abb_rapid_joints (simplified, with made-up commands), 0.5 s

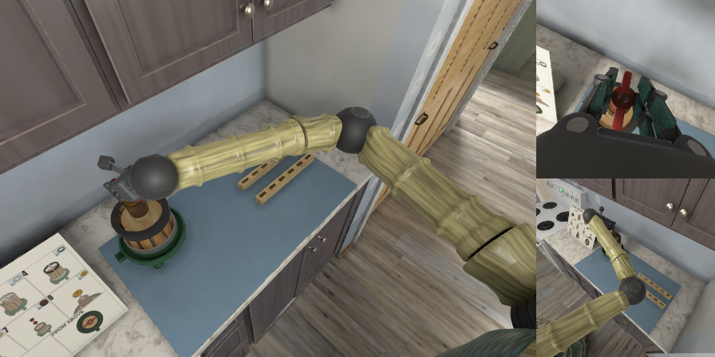R joints 87 22 100 95 43 77 65, 912 89 326, 76 11 -65, 16 -99 2, 35. Torso joints 768. Base. Camera 336 187 923, 42 -46 -78, -74 -68 0
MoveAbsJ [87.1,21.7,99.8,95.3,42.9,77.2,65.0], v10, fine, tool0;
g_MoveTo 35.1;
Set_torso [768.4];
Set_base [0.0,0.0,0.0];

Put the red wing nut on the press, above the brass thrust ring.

MoveAbsJ [87.4,21.3,99.6,94.2,43.8,77.3,63.9], v20, fine, tool0;
g_MoveTo 25.2;
